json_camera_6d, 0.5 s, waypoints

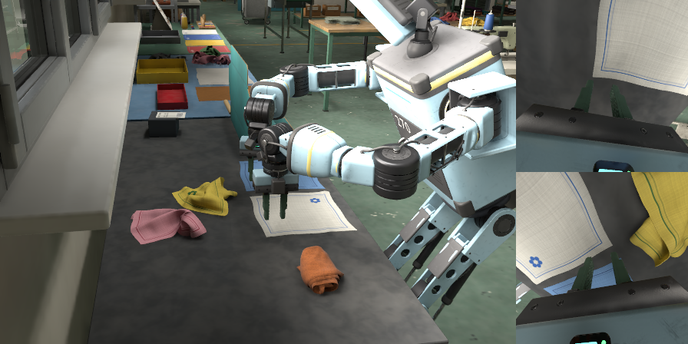R 2 14 1588, -2 92 39, -100 -6 8, 32. L 43 109 1377, -1 92 39, 99 -5 16, 31. Base. Camera 710, 2 -92 -40
{"right": {"position": [0.002, 0.014, 1.588], "rotation": [-0.095, 0.390, -0.916, -0.995, -0.059, 0.078], "gripper": 0.032}, "left": {"position": [0.043, 0.109, 1.377], "rotation": [-0.168, -0.389, 0.906, 0.986, -0.055, 0.159], "gripper": 0.031}, "base": [0.000, 0.000, 0.000]}

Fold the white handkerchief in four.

{"right": {"position": [-0.005, 0.036, 1.595], "rotation": [0.155, 0.390, -0.907, -0.988, 0.034, -0.154], "gripper": 0.032}, "left": {"position": [0.040, 0.130, 1.386], "rotation": [-0.169, -0.389, 0.906, 0.986, -0.055, 0.160], "gripper": 0.031}, "base": [0.000, 0.000, 0.000]}
